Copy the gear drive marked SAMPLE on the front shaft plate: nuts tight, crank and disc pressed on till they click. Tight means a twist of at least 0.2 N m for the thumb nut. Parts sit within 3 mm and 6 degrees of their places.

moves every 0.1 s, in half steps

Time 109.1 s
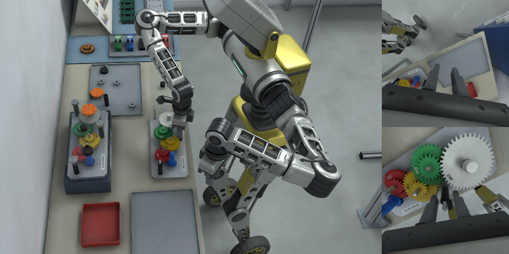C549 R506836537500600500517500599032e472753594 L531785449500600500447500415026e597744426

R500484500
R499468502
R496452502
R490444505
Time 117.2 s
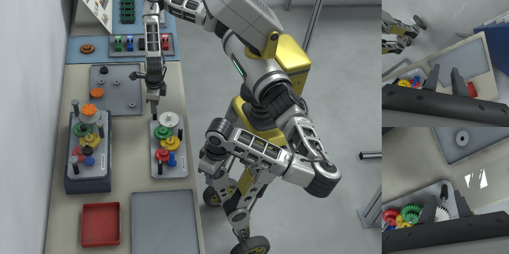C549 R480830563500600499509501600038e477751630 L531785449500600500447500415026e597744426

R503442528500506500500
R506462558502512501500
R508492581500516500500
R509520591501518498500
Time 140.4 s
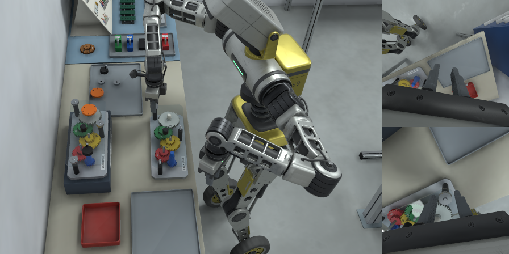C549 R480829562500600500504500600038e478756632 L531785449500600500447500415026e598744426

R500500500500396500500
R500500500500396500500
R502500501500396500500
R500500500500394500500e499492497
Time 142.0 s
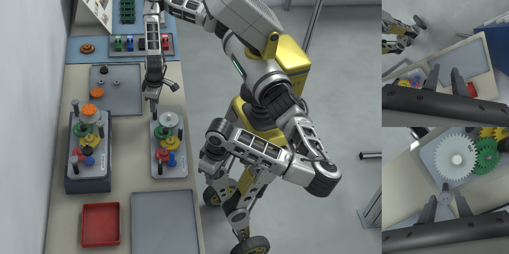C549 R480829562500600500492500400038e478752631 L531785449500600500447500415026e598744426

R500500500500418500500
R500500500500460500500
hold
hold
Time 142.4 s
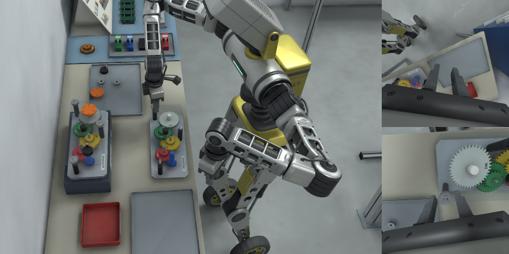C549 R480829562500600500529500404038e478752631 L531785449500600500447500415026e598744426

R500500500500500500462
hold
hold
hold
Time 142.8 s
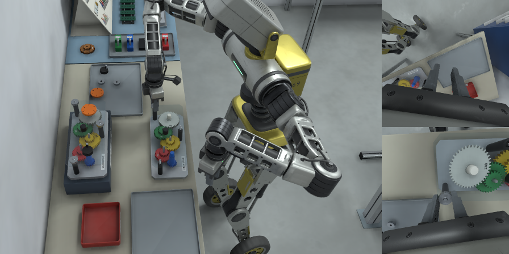C549 R480829562500600500529500404026e478752631 L531785449500600500447500415026e598744426

R499500502500508500500
R499500502500542500500e500494500
R499500502500582500500
R499500502500602500500
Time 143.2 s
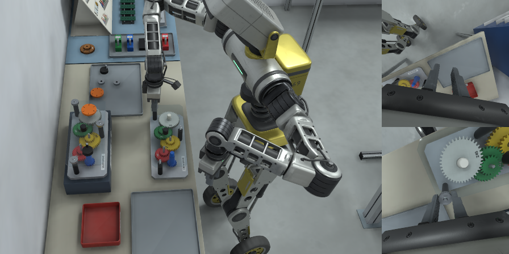C549 R480829562500600500489500401026e478752631 L531785449500600500447500415026e598743426

R499500502501606498500
R499500502501606498500e500500500
R499500502500606500500
R499500502502606501500
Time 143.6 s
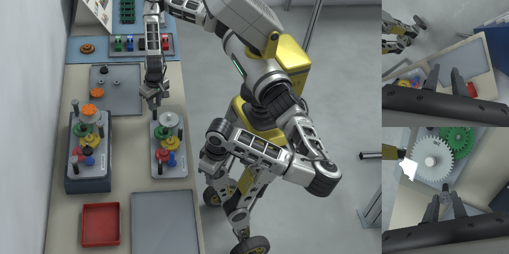C549 R480829562500600499429500429026e478753631 L531785449500600500447500415026e598744426

R499500502502606501500
R499500502500604500500e501500503
R499500502500604500500
R499500502500606500500
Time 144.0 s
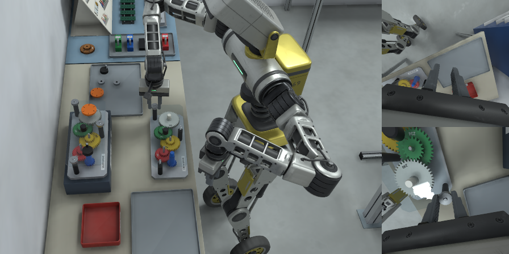C549 R480829562500600499400500499026e478754632 L531785449500600500447500415026e598743426

R501500503501606498500
R501500503501604498500e501502503
R501500503501604498500
R501500503501606498500
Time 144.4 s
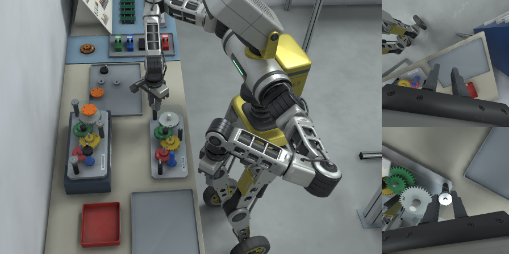C549 R480829562500600500435500576026e478755632 L531785449500600500447500415026e598744426

R501500503500606500500
R502500501500604500500e500498500
R502500501501604498500
R502500501501606498500
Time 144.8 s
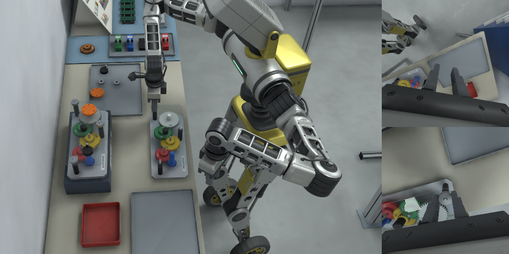C549 R480829562500600500506500600026e478756632 L531785449500600500447500415026e598743426

R502500501501606498500
R502500501500604500500
R502500501500604500500e499502502
R500500500500606500500
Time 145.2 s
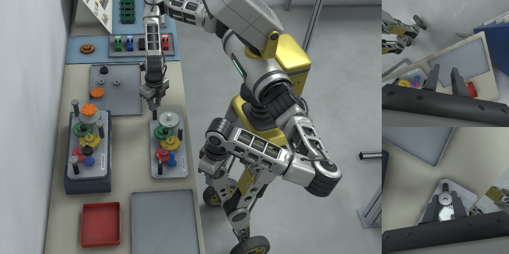C549 R480829562500600500568500574026e478757632 L531785449500600500447500415026e598743426

R500500500500598500500
R500500500500562500500
hold
R500500500500504500500
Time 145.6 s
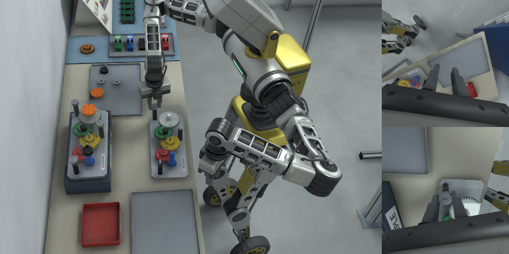C549 R480829562500600500594500535026e478758633 L531785449500600500447500415026e598743426

hold
hold
R500500500500500500512
hold
hold
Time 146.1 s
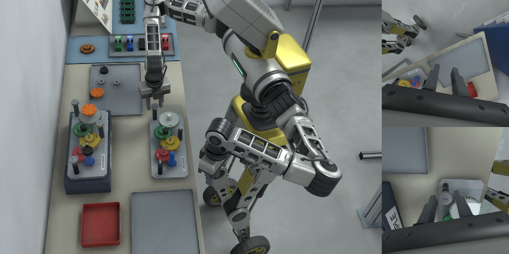C549 R480829562500600500594500535038e478758633 L531785449500600500447500415026e598743426

hold
R500500500500492500500
R500500500500456500500e498492499
R500500500500418500500
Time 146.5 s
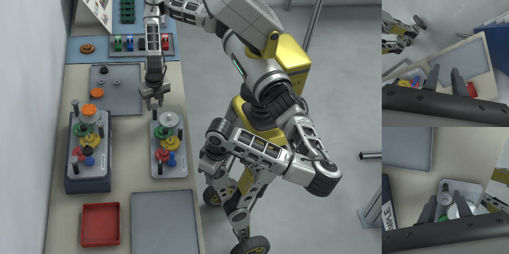C549 R480829562500600500588500547038e478758632 L531785449500600500447500415026e598743426

R500498500500400500500
R500498500500396500500
R500500500500396500500e499490497
R500500500500396500500
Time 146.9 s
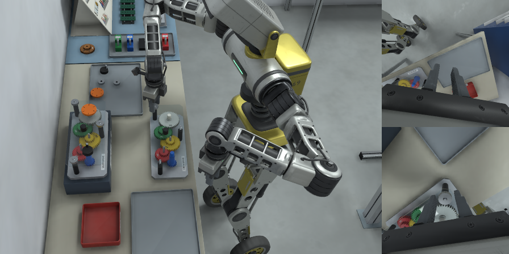C549 R480829562500600500524500597038e478756632 L531784449500600500447500415026e598743426

R500500500500396500500
R500500500500396500500
R500500500500396500500
R500500500500396500500e499490497
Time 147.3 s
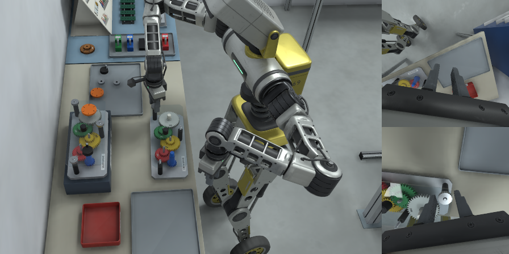C549 R480829562500600500458500591038e478756632 L531785449500600500447500415026e598743426

R500500500500396500500
R500500500500396500500
R500500500500396500500
R500500500500394500500
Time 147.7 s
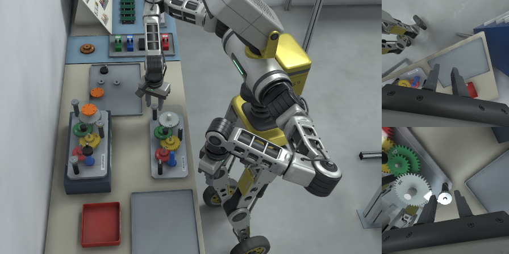C549 R480829562500600500404500527038e478755632 L531785449500600500447500415026e598743426

R500500500500394500500e499490497
R500500500500396500500
R500500500500396500500
R500500500500396500500
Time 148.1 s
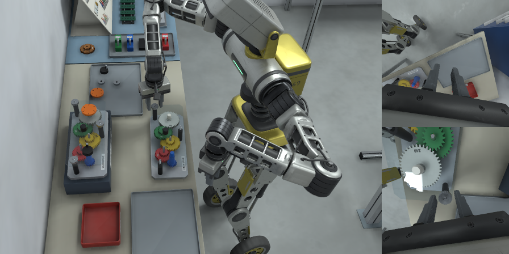C549 R480829562500600500412500452038e478753631 L531785449500600500447500415026e598743426

R500500500500396500500
R500500500500396500500e500492500
R500500500500396500500
R500500500500396500500
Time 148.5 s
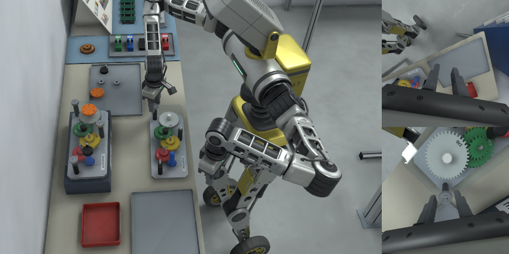C549 R480829562500600500470500404038e478752631 L531785449500600500447500415026e598744426

R500500500500396500500
R500500500500402500500e500492500
R500500500500438500500
hold
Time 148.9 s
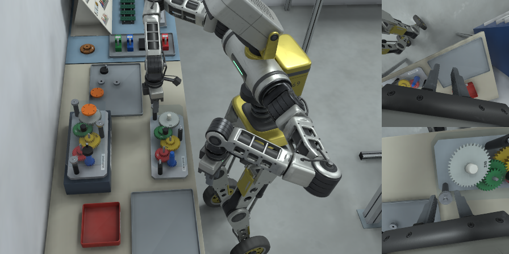C549 R480829562500600500526500403038e478752631 L531785449500600500447500415026e598744426

hold
R500500500501500498500
hold
R500500500500500500500
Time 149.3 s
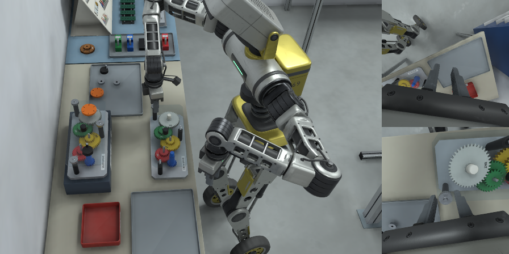C549 R480829562501600500526500403038e478752631 L531785449500600500447500415026e598744426

R500500500500500500462
hold
hold
hold
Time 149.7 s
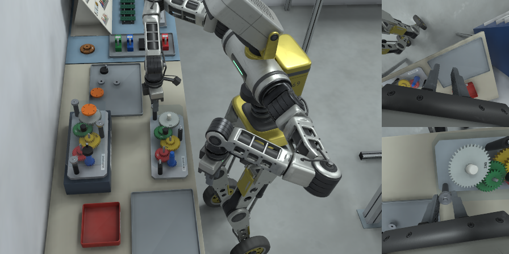C549 R480829562501600500526500404026e478752631 L531785449500600500447500415026e598744426

R500500500500508500500
R500500500500544500500
R500500500500582500500
R499500502502600501500
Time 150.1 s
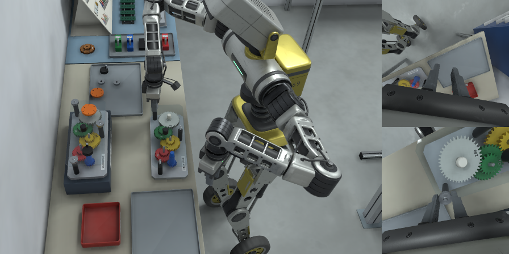C549 R480829562500600500486500401026e478752631 L531785449500600500447500415026e598744426

R499500502502604501500e499500497
R499500502500604500500
R499500502500604500500
R499500502500604500500
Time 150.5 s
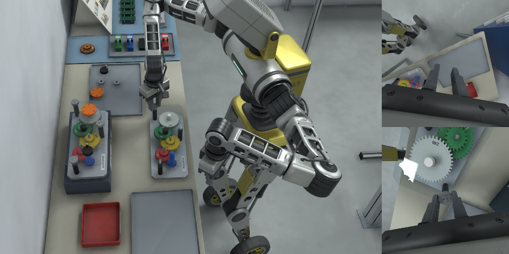C549 R480829562500600500422500438026e478753631 L531785449500600500447500415026e598744426

R499500502500604500500e501500503
R499500502500606500500
R499500502502606501500
R499500502503604499500
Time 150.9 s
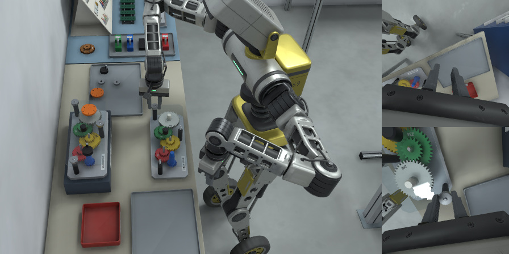C549 R480829562500600500401500510026e478754632 L531785449500600500447500415026e598744426

R499500502500604500500e501500503
R499500502500604500500
R501500503500604500500
R501500503500606500500
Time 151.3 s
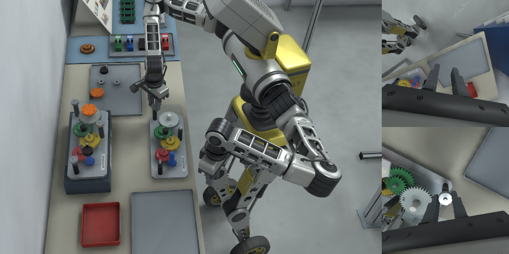C549 R480829562500600500436500577026e478755632 L531785449500600500447500415026e598744426

R502500501501606498500e499502497
R502500501501604498500
R502500501500604500500
R502500501500604500500
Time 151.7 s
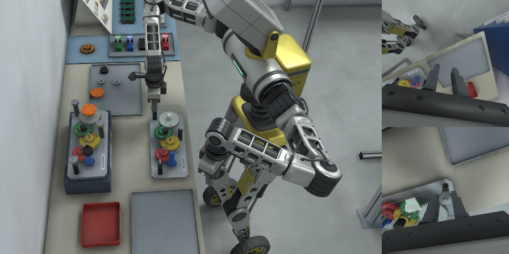C549 R480829562500600500508500600026e478756632 L531785449500600500447500415026e598744426

R502500501500604500500e501502503
R500500500500604500500
R500500500500604500500
R500500500500606500500e499504502
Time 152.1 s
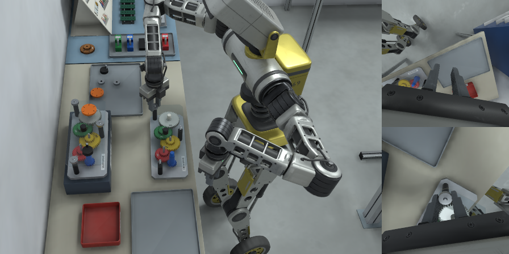C549 R480829562500600500575500566026e478757632 L531785449500600500447500415026e598744426

R500500500500598500500
R500500500500562500500
hold
hold
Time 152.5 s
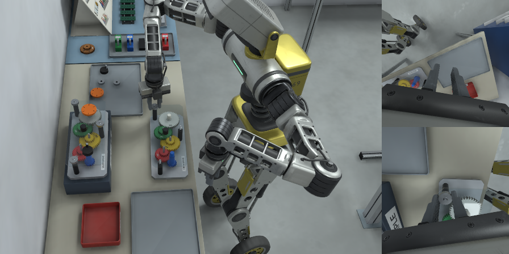C549 R480829562500600500594500535026e478758632 L531785449500600500447500415026e598744426

hold
R500500500500500500512
hold
hold
hold
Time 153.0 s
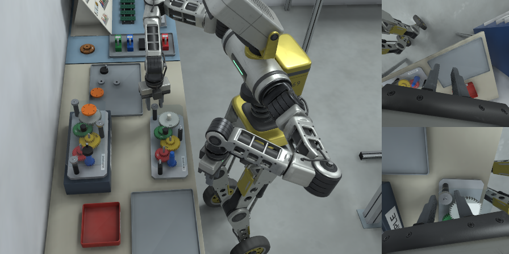C549 R480829562500600500594500534038e478758632 L531785449500600500447500415026e598744426

R500500500500478500500
R500500500500436500500
R500500500500408500500e499492502
R500500500500398500500
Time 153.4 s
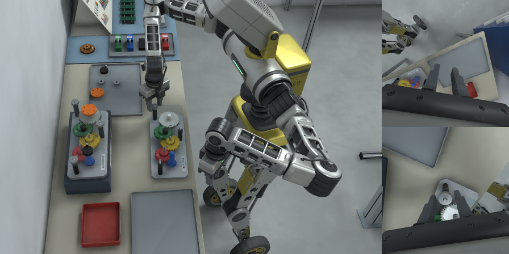C549 R480829562500600500567500574038e478757632 L531785449500600500447500415026e598744426

R500500500500396500500
R500500500500396500500e501494498
R500500500500398500500
R500500500500398500500
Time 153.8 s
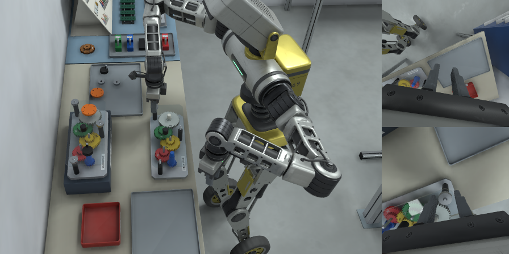C549 R480829562500600500497500600038e478756632 L531785449500600500447500415026e598744426

R500500500500396500500e499492497
R500500500500396500500
R500500500500396500500
R500500500500398500500
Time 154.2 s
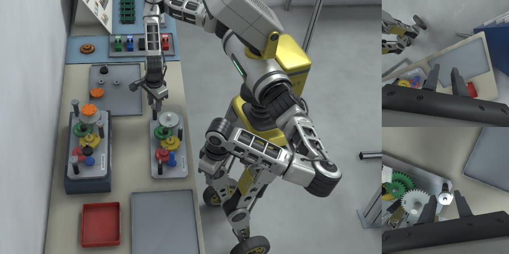C549 R480829562500600500435500576038e478755632 L531785449500600500447500415026e598744426

R500500500500398500500e499492497
R500500500500396500500
R500500500500396500500
R500500500500398500500
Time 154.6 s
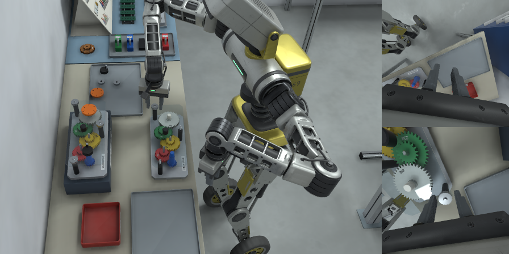C549 R480830562500600500400500501038e478754631 L531785449500600500447500415026e598744426

R500500500500398500500e499492497
R500500500500396500500
R500498500500396500500
R500500500500398500500
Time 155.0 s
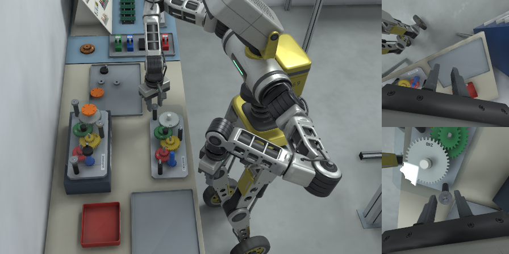C549 R480829562500600500421500439038e478753631 L531785449500600500447500415026e598744426

R500500500500398500500
R500500500500396500500e500492500
R500500500500396500500
R500500500500396500500
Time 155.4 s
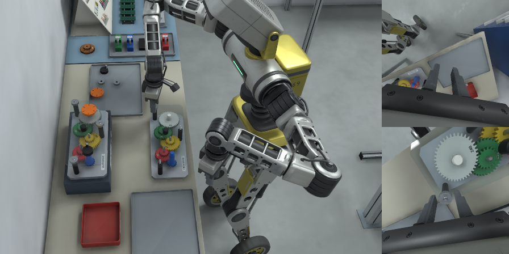C549 R480829562500600500494500400038e478752631 L531785449500600500447500415026e598744426

R500500500500420500500
R500500500500460500500
hold
hold
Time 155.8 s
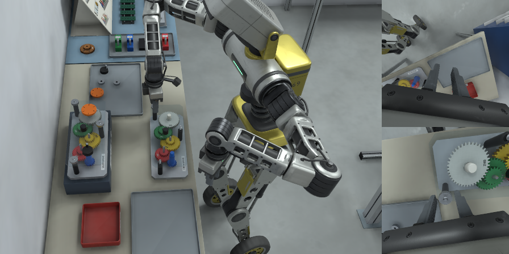C549 R480829562500600500521500402038e478752631 L531785449500600500447500415026e598744426

R500500500500502500462
hold
hold
hold
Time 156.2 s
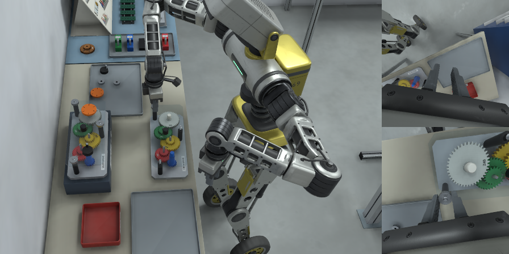C549 R480829562500600500521500402026e478752631 L531785449500600500447500415026e598744426

R500500500500508500500
R500500500500544500500e499494497
R500500500500586500500
R500500500500606500500
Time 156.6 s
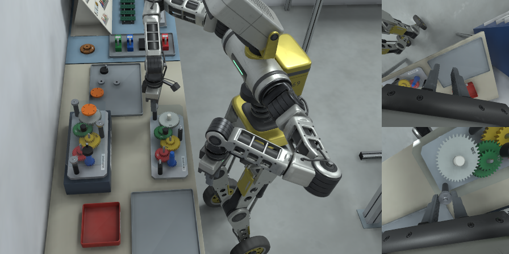C549 R480829562500600500479500402026e478752631 L531785449500600500447500415026e598744426

R500500500501610498500
R500500500501612498500e499502497
R500500500500612500500
R500500500500610500500
